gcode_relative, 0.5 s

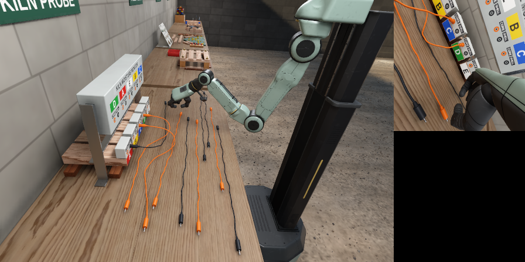R 610 -204 63, 11 -46 -88, 98 19 2, 9, tips 22 36 129, 24 77 131, 8 52 89, -13 48 80. Base. Camera 535 939 622, -3 -85 -53, -100 0 6

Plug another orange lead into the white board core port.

G91 G1 X-10.8 Y-21.7 Z-12.3 A-0.9 B0.8 C-11.3 S9.1
